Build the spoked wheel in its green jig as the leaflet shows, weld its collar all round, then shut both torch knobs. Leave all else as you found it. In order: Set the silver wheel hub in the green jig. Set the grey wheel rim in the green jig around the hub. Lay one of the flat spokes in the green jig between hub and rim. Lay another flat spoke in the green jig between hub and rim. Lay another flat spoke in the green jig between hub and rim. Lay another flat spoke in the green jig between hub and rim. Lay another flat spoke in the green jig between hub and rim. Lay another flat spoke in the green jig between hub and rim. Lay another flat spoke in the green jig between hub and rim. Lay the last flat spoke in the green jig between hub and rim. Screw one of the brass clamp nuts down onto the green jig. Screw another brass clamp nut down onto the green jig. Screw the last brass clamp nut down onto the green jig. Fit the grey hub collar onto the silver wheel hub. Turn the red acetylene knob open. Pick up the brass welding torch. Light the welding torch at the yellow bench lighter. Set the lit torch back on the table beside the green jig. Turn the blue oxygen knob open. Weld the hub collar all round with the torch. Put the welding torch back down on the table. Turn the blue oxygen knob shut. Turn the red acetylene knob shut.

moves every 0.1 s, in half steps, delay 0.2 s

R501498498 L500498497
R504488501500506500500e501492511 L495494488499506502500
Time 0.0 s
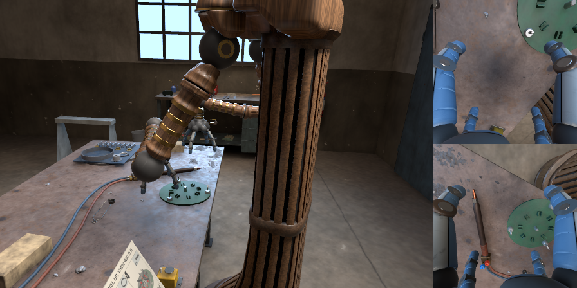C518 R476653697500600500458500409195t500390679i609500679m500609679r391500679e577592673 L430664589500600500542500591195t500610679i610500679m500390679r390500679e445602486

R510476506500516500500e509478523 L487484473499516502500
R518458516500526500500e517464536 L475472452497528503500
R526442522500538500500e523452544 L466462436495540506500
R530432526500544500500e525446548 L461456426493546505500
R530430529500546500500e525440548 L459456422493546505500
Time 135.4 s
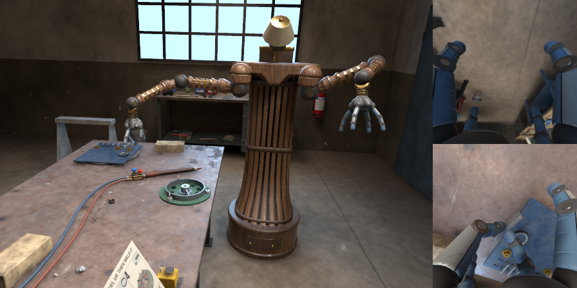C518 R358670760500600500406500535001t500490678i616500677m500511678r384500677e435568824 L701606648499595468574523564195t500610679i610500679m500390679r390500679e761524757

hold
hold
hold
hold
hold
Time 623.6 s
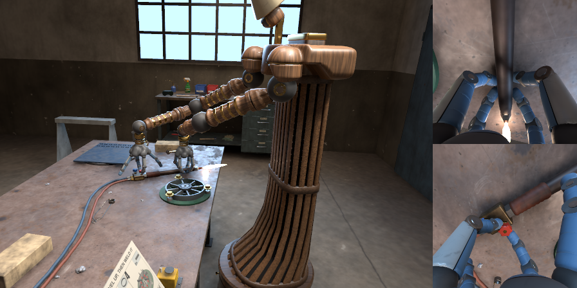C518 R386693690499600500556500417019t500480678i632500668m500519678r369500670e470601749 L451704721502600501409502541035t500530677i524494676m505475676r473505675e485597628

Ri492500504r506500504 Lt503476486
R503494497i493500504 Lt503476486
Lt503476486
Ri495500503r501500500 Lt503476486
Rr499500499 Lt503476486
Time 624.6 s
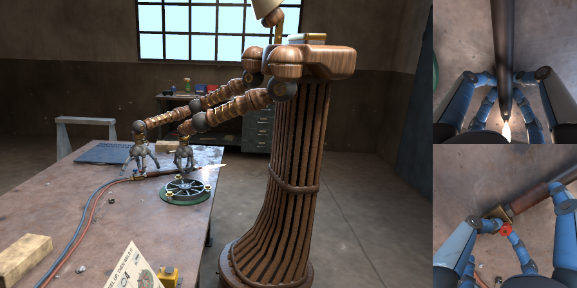C518 R386693690500600500553500415020t500481679i616500677m501520678r376500674e470601748 L451704721502600501409502541035t500530677i524494676m505475676r473505675e485597628

R504494498500598500500m497487494r502500501 Lt503476486
R503494497500592500500 Lt503476486
R503494497500584500500e502512486 Lt503476486
R503494497502582501500e497500492 Lt503476486
R503494500502582501500e492496493 Lt503476486
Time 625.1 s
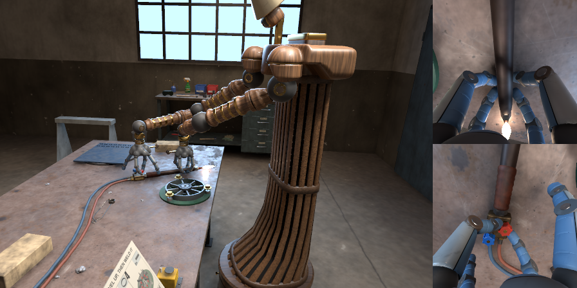C518 R386693690500600499462499407019t500480679i616500677m501519679r380500675e474608745 L451704721502600501409502541035t500530677i524494676m505475676r473505675e485597628

R503494497500582500500e492496493 Lt503476486
R503494497500582500500e492494493 Lt503476486
R501494498500578500500t500508495m499490494r501500500 Lt503476486
R501496498500550500500t500503498m499496498e498502490 Lt503476486
R504496495500518500500t500500499m499501500r499500500 Lt503476486
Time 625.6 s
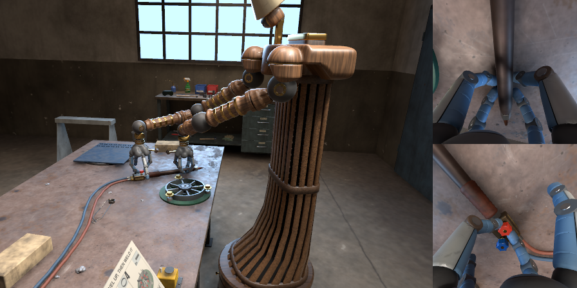C518 R386693690500600501411500455019t500480679i616500677m501519679r380500676e473608745 L451704721502600501409502541035t500530677i524494676m505475676r473505675e485597628

Rt500499500m498502501r499500500 Lt503476486
Rt500499500m499503500 Lt503476486
R503498500t500498500m500503500 Lt503476486
Rt500496500i504500498m500505500r497500498 Lt503476486
Rt500492499i516500491m500508500r487500492 Lt503476486
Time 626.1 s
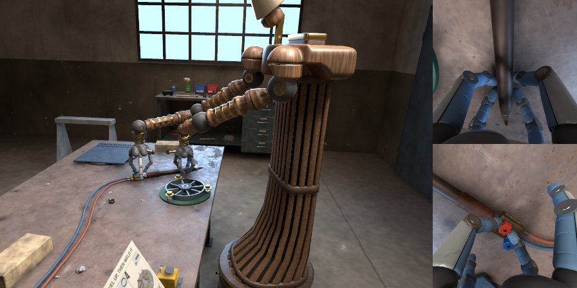C518 R386693690500600501403500476024t500478679i616500677m501521679r379500676e473608745 L451704721502600501409502541035t500530677i524494676m504475676r473505675e485597628

Rt500494500i520500489r485500491 Lt503476486
Ri520500488m499505500r485500490 Lt503476486
Ri515500489r488500491 Lt503476486
Ri510500492r491500492 Lt503476486
Rr491500492 Lt503476486
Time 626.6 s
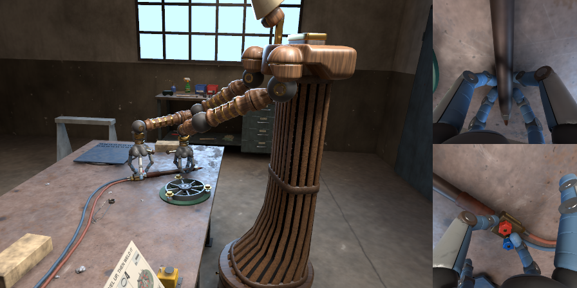C518 R385693690500600501403500476039t500470679i635500666m501529678r364500666e474608745 L451704721502600501409502541035t500530677i524494676m504475676r473505675e485597628

Ri505500496r495500496 Lt503476486
Ri503500497r495500496 Lt503476486
Rr495500496 Lt503476486
Ri502500498r498500498 Lt503476486
Ri504500496 Lt503476486
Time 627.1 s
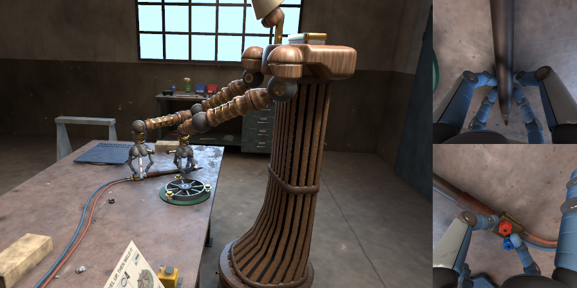C518 R386693690500600501403500476041t500470679i644500659m500530679r356500660e474608745 L451704721502600501409502541035t500530677i524494676m504475676r473505675e485597628

Lt503476486
R503498500 Lt503476486
Lt503476486
Lt503476486
Lt503476486
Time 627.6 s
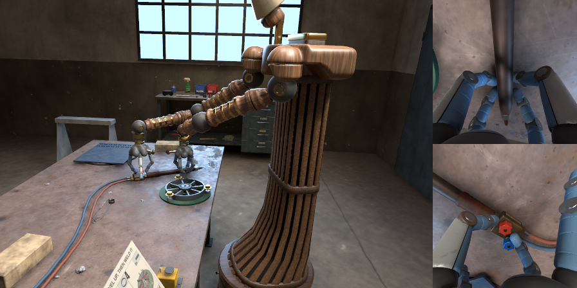C518 R386693690500600501403500476041t500470679i643500660m500530679r354500658e474608745 L451704721502600501409502541035t500530677i524494676m504475676r473505675e485597628

Lt502486494i481512490m490520489r515489493
Lt500499499i498501499m499502499r501499499
Lt500501500i501500500m500499500r499500500
Lt500501500i501501500m499499500r498499500
Lt500501500i501501500m498498500r498499500
